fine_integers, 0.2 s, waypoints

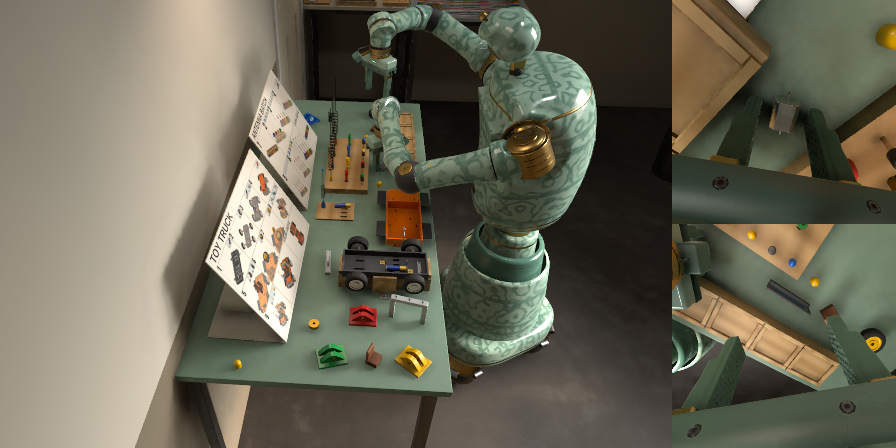R 483 -235 222, 1 0 -100, 73 -68 1, 71. L 451 -94 18, 0 1 -100, 84 54 0, 38. Base. Camera 486 1338 1017, 6 -75 -66, -100 -8 0
48311,-23528,22211,28756,12448,105,7072,45145,-9419,1765,-15040,-27548,-69,3790,0,0,0

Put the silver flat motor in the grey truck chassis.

48319,-23511,22203,28754,12447,104,7072,45133,-9420,1769,-15048,-27570,-10,3790,-8,-7,-2
